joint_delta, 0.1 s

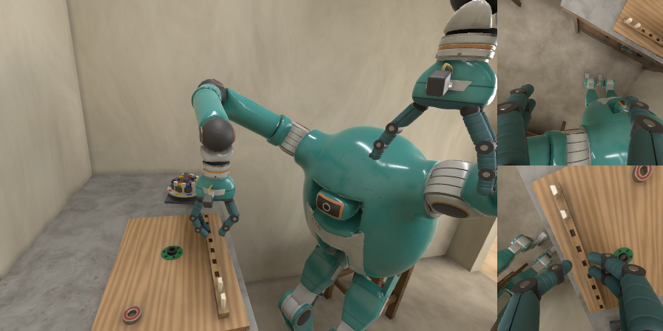R joints 138 60 -99 106 113 -78 108, 478 -104 933, -1 -1 -100, 78 -63 0, 22, tips 0 -20 145, 12 19 146, -12 19 146. L joints 156 86 -71 114 -39 115 -13, 301 219 1181, 0 0 -100, 0 -100 0, 126, tips 0 75 145, 12 -74 147, -12 -74 147. Torso joints 382. Base. Camera 736 333 1286, -59 -73 -34, -80 60 8

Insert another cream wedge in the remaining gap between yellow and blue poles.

R491403481436499544619501t500500500i500500500m500501500 L501500501499501501501500 B500500500
